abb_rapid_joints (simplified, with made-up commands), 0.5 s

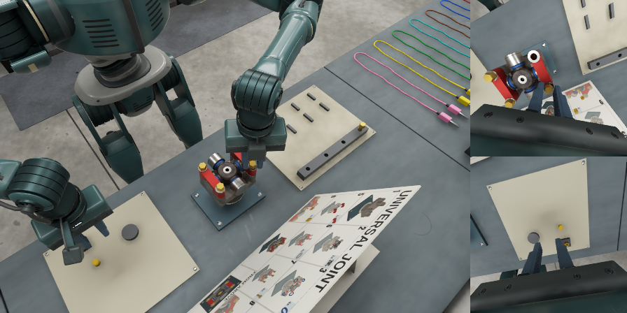R joints 104 62 -110 110 94 -80 47, 429 -291 117, 1 0 -100, 0 -100 0, 27. L joints 91 17 -86 79 -91 95 -153, 507 46 154, 0 2 -100, 59 81 1, 19. Torso joints 429. Base. Camera 761 -211 716, -43 35 -83, 62 78 1
T_ROB_R: MoveAbsJ [104.5,61.7,-110.4,110.0,93.5,-80.4,46.5], v10, fine, tool0;
T_ROB_R: g_MoveTo 27.4;
T_ROB_L: MoveAbsJ [90.6,16.7,-86.4,79.4,-90.6,94.7,-153.4], v10, fine, tool0;
T_ROB_L: g_MoveTo 19.5;
Set_torso [429.1];
Set_base [0.0,0.0,0.0];

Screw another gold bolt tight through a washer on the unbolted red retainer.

T_ROB_L: MoveAbsJ [90.3,16.9,-86.0,79.7,-90.9,94.8,-98.0], v10, fine, tool0;
T_ROB_L: g_MoveTo 22.2;
